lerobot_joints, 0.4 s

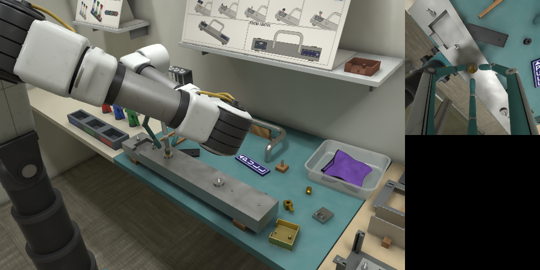R joints 50 37 -76 128 57 -100 151, 402 -67 106, 0 0 -100, 40 -91 0, 38, tips 0 -25 199, 22 13 200, -22 13 200. Torso joints 452. Base. Camera -146 -763 672, 61 59 -52, 66 -75 -8
{"j1.pos": 49.7, "j2.pos": 36.7, "j3.pos": -76.3, "j4.pos": 128.4, "j5.pos": 57.4, "j6.pos": -99.9, "j7.pos": 151.0, "grip.pos": 22, "thumb_x.pos": 0.0, "thumb_y.pos": -25.3, "thumb_z.pos": 199.5, "index_x.pos": 21.6, "index_y.pos": 12.7, "index_z.pos": 199.6, "middle_x.pos": -22.0, "middle_y.pos": 12.8, "middle_z.pos": 199.8, "t1.pos": 451.8, "forward.pos": 0.0, "left.pos": 0.0, "turn_left.pos": 0.0}

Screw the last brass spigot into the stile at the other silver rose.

{"j1.pos": 51.7, "j2.pos": 47.4, "j3.pos": -71.3, "j4.pos": 135.0, "j5.pos": 59.4, "j6.pos": -97.2, "j7.pos": 145.4, "grip.pos": 22, "thumb_x.pos": 0.0, "thumb_y.pos": -25.7, "thumb_z.pos": 199.5, "index_x.pos": 21.7, "index_y.pos": 12.9, "index_z.pos": 199.6, "middle_x.pos": -22.2, "middle_y.pos": 12.8, "middle_z.pos": 199.7, "t1.pos": 451.7, "forward.pos": 0.0, "left.pos": 0.0, "turn_left.pos": 0.0}
